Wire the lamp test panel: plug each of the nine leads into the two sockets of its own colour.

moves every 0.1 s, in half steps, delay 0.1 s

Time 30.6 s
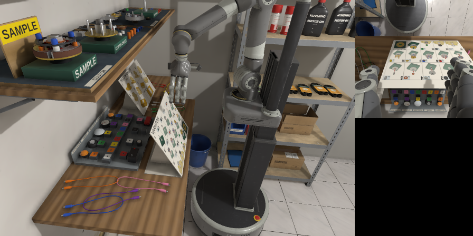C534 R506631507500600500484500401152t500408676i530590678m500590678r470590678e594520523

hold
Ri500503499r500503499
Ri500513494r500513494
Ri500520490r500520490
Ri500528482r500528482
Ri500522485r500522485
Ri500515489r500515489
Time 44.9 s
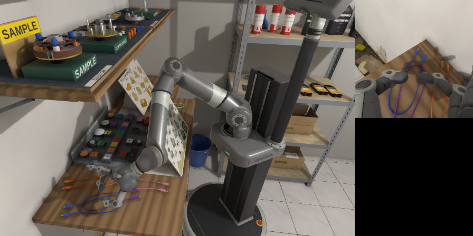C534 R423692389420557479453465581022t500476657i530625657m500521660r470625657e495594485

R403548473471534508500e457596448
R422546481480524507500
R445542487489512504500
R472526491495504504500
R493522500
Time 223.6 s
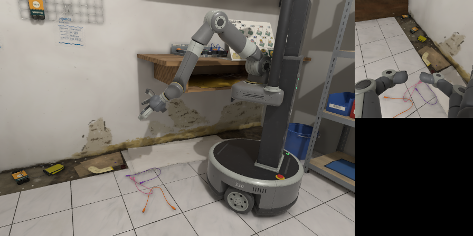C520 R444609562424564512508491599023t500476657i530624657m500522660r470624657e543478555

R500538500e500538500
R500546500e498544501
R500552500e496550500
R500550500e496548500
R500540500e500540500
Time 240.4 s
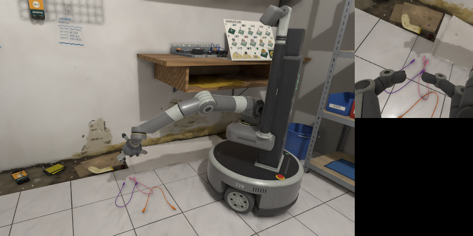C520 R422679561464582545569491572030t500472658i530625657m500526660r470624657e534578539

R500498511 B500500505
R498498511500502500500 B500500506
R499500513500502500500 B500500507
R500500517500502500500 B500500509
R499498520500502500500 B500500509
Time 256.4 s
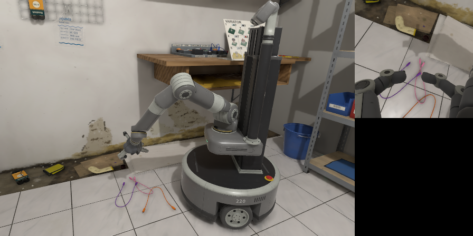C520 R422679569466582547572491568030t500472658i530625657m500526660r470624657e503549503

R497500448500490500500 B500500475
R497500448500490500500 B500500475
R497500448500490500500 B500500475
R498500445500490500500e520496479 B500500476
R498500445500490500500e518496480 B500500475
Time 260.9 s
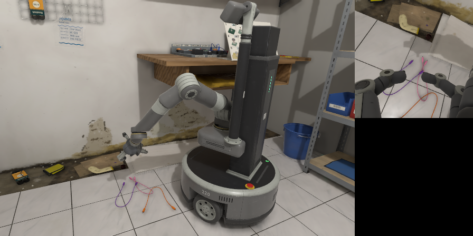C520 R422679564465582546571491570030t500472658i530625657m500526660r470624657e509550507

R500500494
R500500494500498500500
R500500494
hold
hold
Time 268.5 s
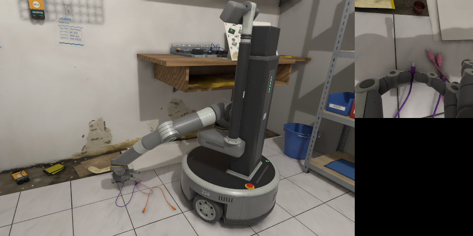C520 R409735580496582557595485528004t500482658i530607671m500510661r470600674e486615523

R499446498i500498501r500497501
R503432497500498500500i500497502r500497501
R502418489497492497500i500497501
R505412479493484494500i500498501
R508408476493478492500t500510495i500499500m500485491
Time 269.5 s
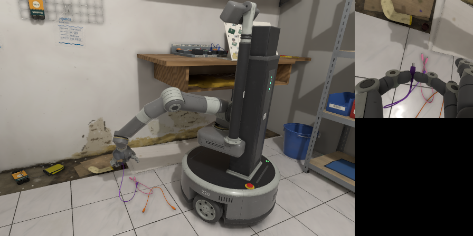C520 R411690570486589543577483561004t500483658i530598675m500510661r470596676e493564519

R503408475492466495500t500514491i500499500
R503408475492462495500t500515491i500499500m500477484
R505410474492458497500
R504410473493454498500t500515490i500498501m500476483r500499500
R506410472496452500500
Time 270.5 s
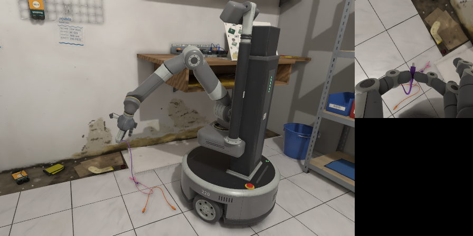C520 R414641555466593513510490599004t500483659i530595676m500510661r470595676e517518545

R503470490t500515491i500499500m500477484r500499501
Rt500511493i500497501m500482488r500497501
Rt500508495i500496502m500487492r500496502
R500500500500500500500i500498501m500488493r500498501
R500500500i500501500
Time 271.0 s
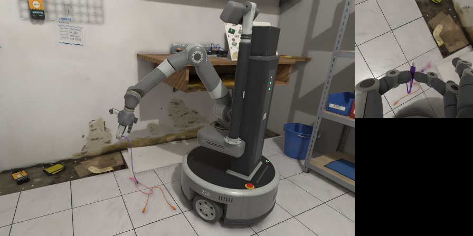C520 R415638553466594511508491599004t500483659i530593677m500510661r470593677e519516546

Rr500501499
hold
hold
hold
R500498500
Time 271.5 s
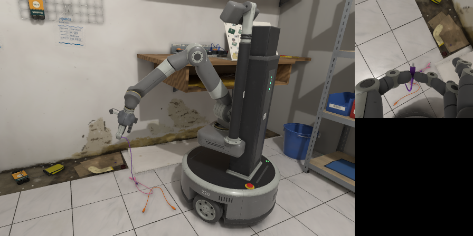C520 R415638553466593511507491599004t500483658i530594677m500510661r470593676e519517546

R500490500e501490502
R500482500e501480502
R500474500e498472501
R500466500e499466498
R500458500e502460499
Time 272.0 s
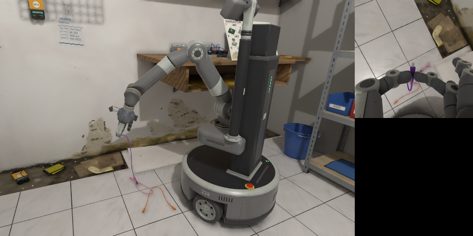C520 R415632553466593511507491599004t500483658i530594677m500510661r470593676e519511547

R500452500e503458501
R500450500e505456502
R500454500e503458501
R501460502e500460500
R501460502e500460500
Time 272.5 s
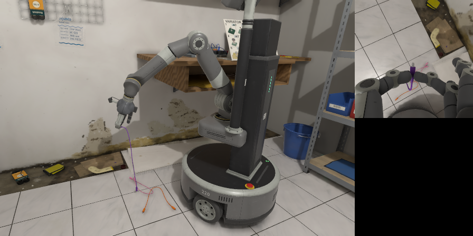C520 R415619553466593511507491599004t500483658i530594677m500510661r470593676e520499547

R502458499e500460500
R500462500e500460500
R500460500e500460500
R500462500e500460500
R500458500e500460500
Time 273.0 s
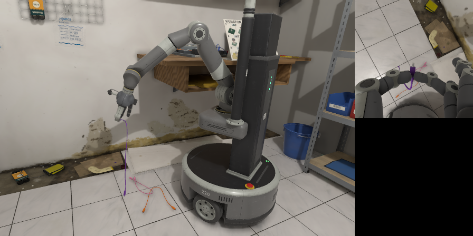C520 R415609553466593511507491599004t500483658i530594677m500510661r470593676e520490547

R500460500e500460500
R500462500e500460500
R500460500e500460500
R500460500e500460500
R500458500e500460500
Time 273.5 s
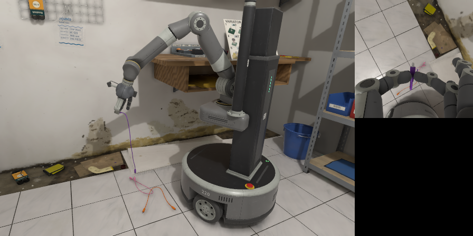C520 R415596553466593511507491599004t500483658i530594677m500510661r470593676e520476547

R500460500e500460500
R500462500e500460500
R500462500e500460500
R500458500e500460500
R500458500e500460500
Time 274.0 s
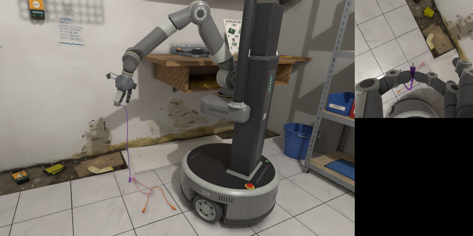C520 R415585553466593511507491599004t500483658i530594677m500510661r470593676e520465547

R500462500e500460500
R503462501e500460500
R503458501e502458499
R500458500e500460500
R500464500e497462499
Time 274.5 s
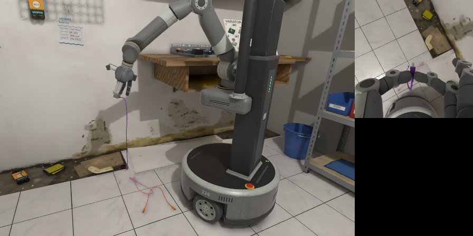C520 R415575553466593511507491599004t500483658i530594677m500510661r470593676e520456547

R500472500e495464498
R500480500e496474500
R500488500e498486501
R500496500
hold
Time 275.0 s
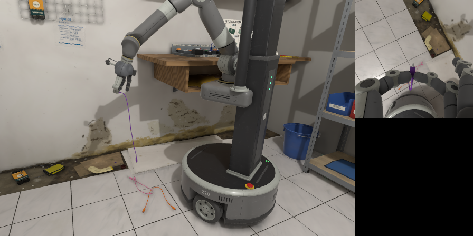C520 R415569553466594511507491599004t500483658i530594677m500510661r470593676e519448547

hold
hold
hold
hold
hold
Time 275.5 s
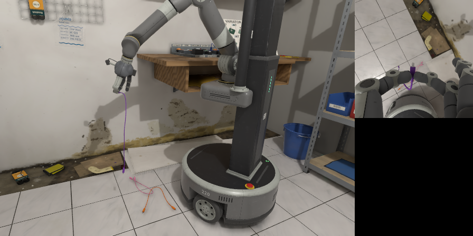C520 R415569553466593511507491599004t500483658i530594677m500510661r470593676e519448547

hold
R500494500
R500488500e500488500
R500478500e500478500
R500470500t500507496m500487492r500501500e500470500
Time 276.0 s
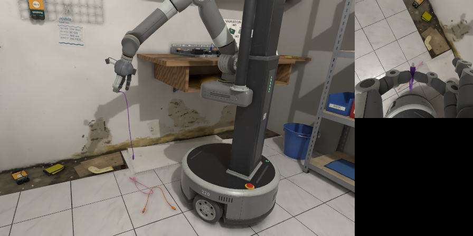C520 R415567553466593511507491599004t500483658i530594677m500510661r470593676e519446547

R501464502e500464500
R501456502e502458499
R502450499e504456500
R501452497e503458501
R500454500e503458501
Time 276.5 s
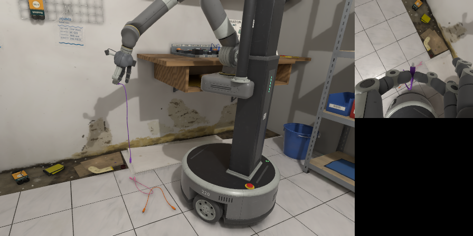C520 R415554553466593511507491599004t500483659i530594677m500510661r470594676e520434547

R501458502e500460500
R500458500e500460500
R500462500e498462501
R500462500e500460500
R500462500e498460501
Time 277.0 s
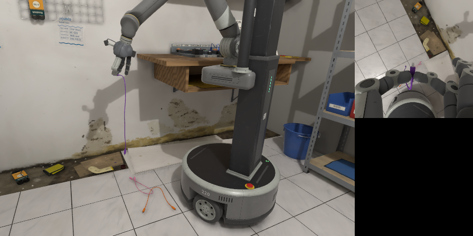C520 R415544553466593511507491599004t500483659i530594677m500510661r470594676e520425547

R500458500e500458500
R501456502e502458499
R500458500e500460500
R500462500e498460501
R500462500e500460500
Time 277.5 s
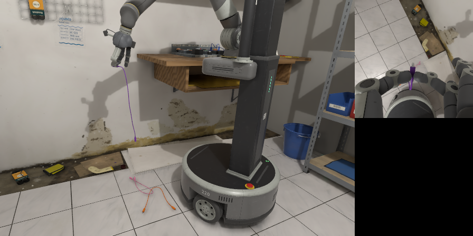C520 R415532553466593511507491599004t500483659i530594677m500510661r470594676e520412547

R502460499e500460500
R502458499e500460500
R501458502e500460500
R501458502e500460500
R500460500e500460500
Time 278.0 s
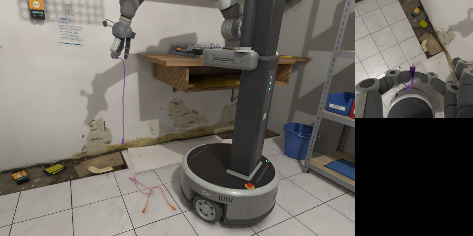C520 R415520553466593511507491599004t500483659i530594677m500510661r470594676e520401547

R500462500e498460501
R500462500e498460501
R500458500e500460500
R500458500e502460499
R500460500e500460500
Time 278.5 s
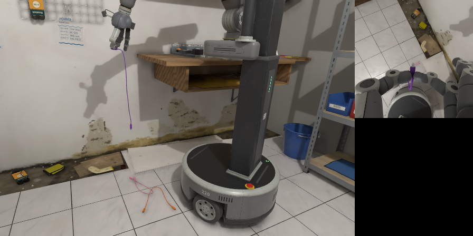C520 R415510553466593511507491599004t500483659i530594677m500510661r470594676e520392547

R500462500e498460501
R501468502e497462499
R501474502e495468498
R500482500e497478499
hold
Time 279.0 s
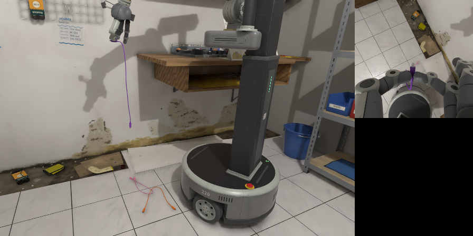C520 R415502554466593511507491599004t500483659i530594677m500510661r470594676e519381547

hold
hold
hold
hold
hold
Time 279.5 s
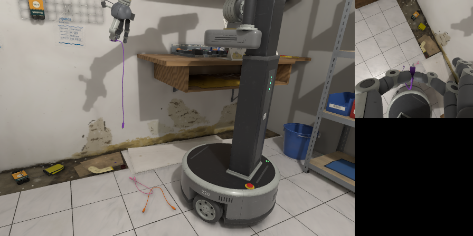C520 R415501553466593511507491599004t500483659i530594677m500510661r470594676e519380547

hold
hold
hold
hold
hold
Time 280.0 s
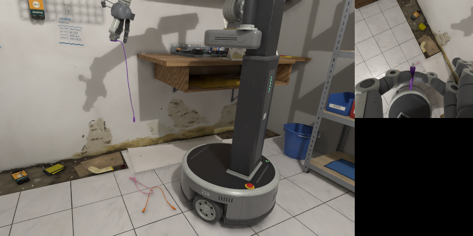C520 R415501553466593511507491599004t500483659i530594677m500510661r470594676e519380547

hold
hold
hold
hold
hold
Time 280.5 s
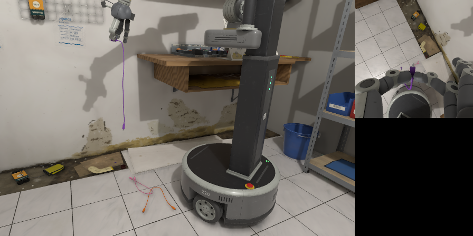C520 R415501553466593511507491599004t500483659i530594677m500510661r470594676e519380547

hold
hold
hold
hold
hold
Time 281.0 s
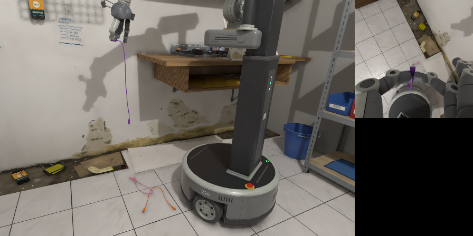C520 R415501553466593511507491599004t500483659i530594677m500510661r470594676e519380547

hold
hold
hold
hold
hold
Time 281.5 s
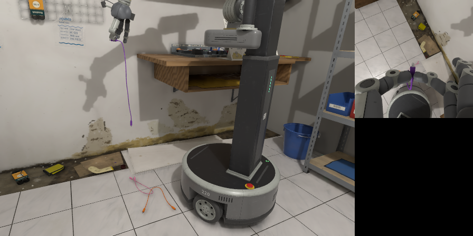C520 R415501553466593511507491599004t500483659i530594677m500510661r470594676e519380547

hold
hold
hold
hold
hold
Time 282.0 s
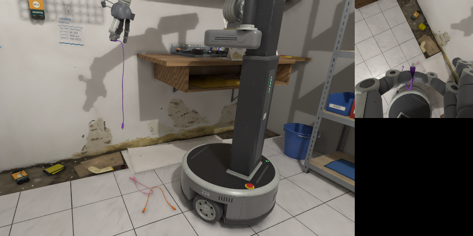C520 R415501553466593511507491599004t500483659i530594677m500510661r470594676e519380547

hold
hold
hold
hold
hold
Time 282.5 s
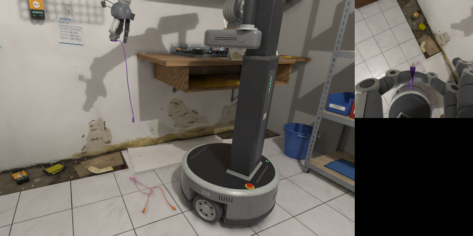C520 R415501553466593511507491599004t500483659i530594677m500510661r470594676e519380547

hold
hold
hold
hold
hold
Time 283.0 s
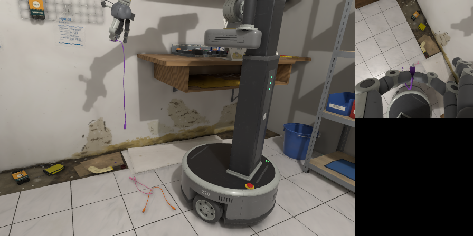C520 R415501553466593511507491599004t500483659i530594677m500510661r470594676e519380547

hold
hold
hold
hold
hold
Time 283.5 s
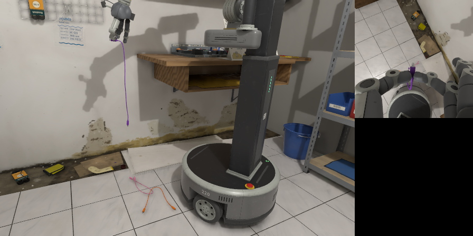C520 R415501553466593511507491599004t500483659i530594677m500510661r470594676e519380547

hold
hold
hold
hold
hold
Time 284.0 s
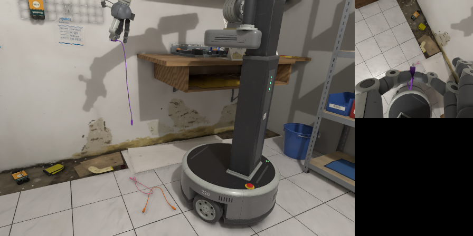C520 R415501553466593511507491599004t500483659i530594677m500510661r470594676e519380547

hold
hold
hold
R505494513
R507488525500498500500t500508495m500487491
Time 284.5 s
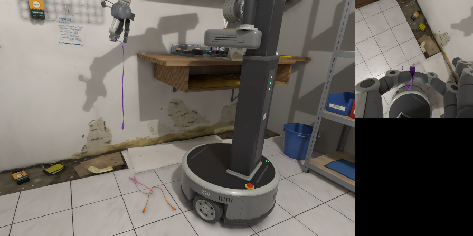C520 R415501554466593511507491599004t500483659i530594677m500510661r470594676e520380547

R508486531502496499500
R508486531503494497500
R510486537504490494500
R512480549510482492500
R518472570518466485500
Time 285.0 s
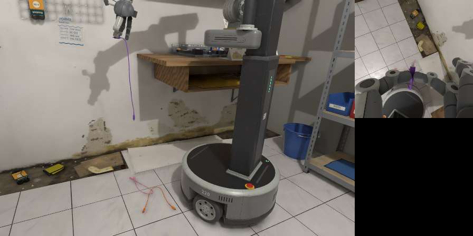C520 R417497565469594512498486599004t500482659i530594677m500510660r470594676e522377553

R522464586523450476500t500510494i500501499m500484490
R521464593525438469500t500512493m500482488
R522464590526432467500t500513492m500480486
R520466586523432465500t500515491m500477484
R521466584520432462500t500516489m500475482
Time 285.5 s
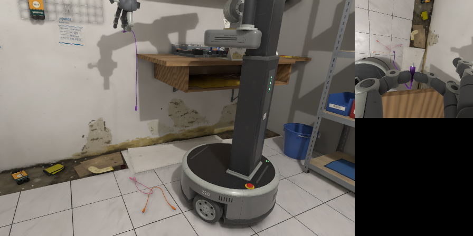C520 R424487590485597521439474575004t500482659i530595676m500509660r470594676e522376563

R525468589520432462500t500517488m500475481
R531468597518434463500t500518488m500475482
R537466602514440465500
R543468606510450470500
R549472605508456477500t500517489m500481487
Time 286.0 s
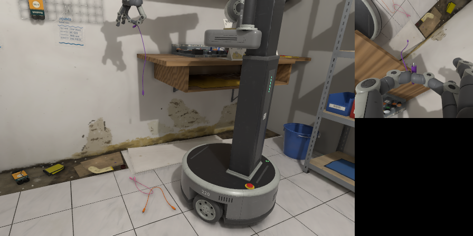C520 R433478617501595531403493523000t500485657i530595676m500503656r470594676e521377572

R555476603507454484500m500480488
R559478599506452487500
R564482600509448490500t500516490m500480487
R563484596510448494500
R541490557507468497500
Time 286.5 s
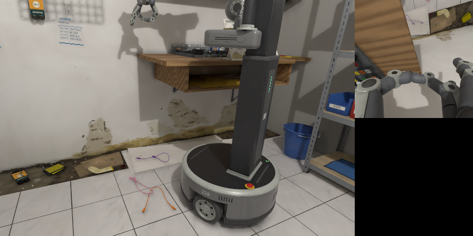C520 R449472646495593537403504476000t500486658i530595676m500503657r470594676e534371579

R513496517504490499500t500515490i500499501m500481487r500499500
Rt500511492i500491503m500486491r500492503
Rt500507495m500492495r500491503
Rt500503497i500491503m500497498r500491503
Rt500499499i500493503m500503502r500492503
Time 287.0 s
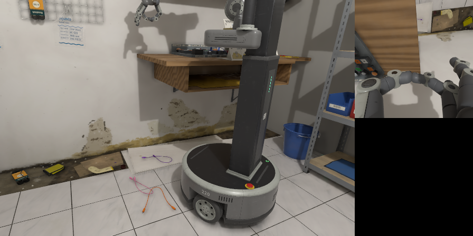C520 R450471648494592539404505472000t500486658i530587679m500503657r470587679e536370579

Rt500499499i500506498m500504502r500507498
R500500500t500499499i500515494r500516494
R500502494501502502500i500517493m500503501
R493512475500508504500t500496500i500519490m500507501r500517491
R486522452500518511500t500490501i500520488m500515502r500519489
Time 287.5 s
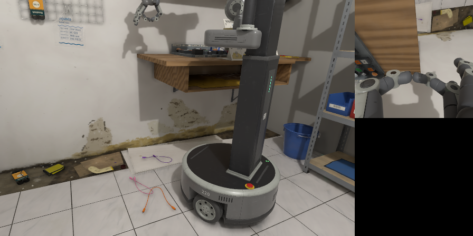C520 R450473645493592539403504474001t500484657i530601673m500509659r470600674e536370578

R480532431499530520500t500487501i500522485m500519501r500520487
R477538417497540527500i500517487r500518487
R475542413494548528500i500510492m500508500r500511491
R475544413488552530500
R477544417485556534500t500499500
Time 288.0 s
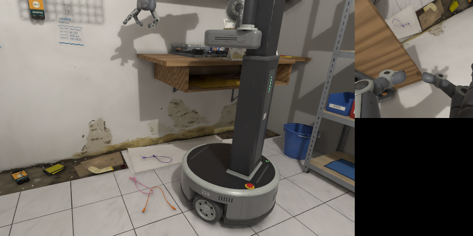C520 R443483623487591538403480514032t500472658i530624657m500527660r470623658e534370572

R479542418481558535500m500499500
R479542416479560534500t500501500
R477542419476562533500
R477540419476562533500
R477538419474564533500
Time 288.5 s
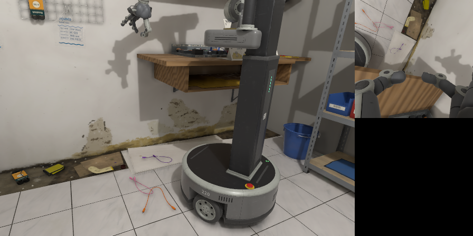C520 R437495600478592531439462569031t500472658i530624657m500526660r470624657e530372564

R477538417472564532500
R475538413471564530500
R476538409472564528500
R474536403472562528500
R472538399476558526500
